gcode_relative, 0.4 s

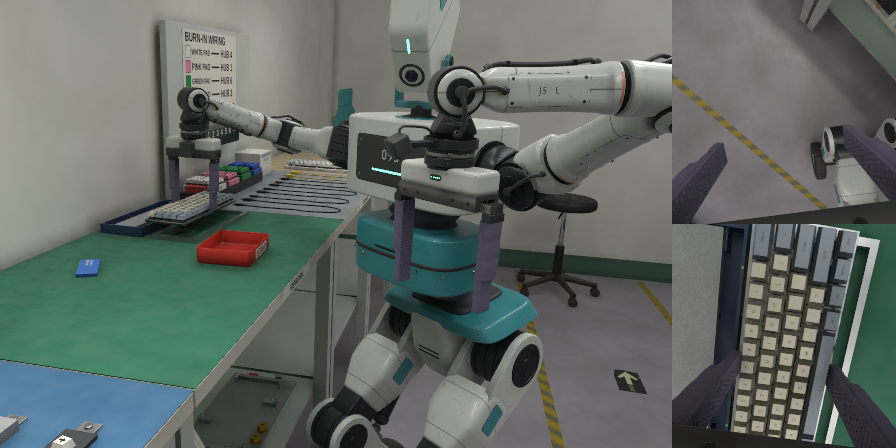R 288 -561 60, 1 -1 -100, -59 81 -1, 94. L 367 328 123, 0 0 -100, 0 -100 0, 128. Base. Camera 966 826 403, -62 -74 -25, -77 63 3

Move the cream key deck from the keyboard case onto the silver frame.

T1 G91 G1 X-14.7 Y19.8 Z-20.5 A0.0 B0.0 C0.0 S83.0
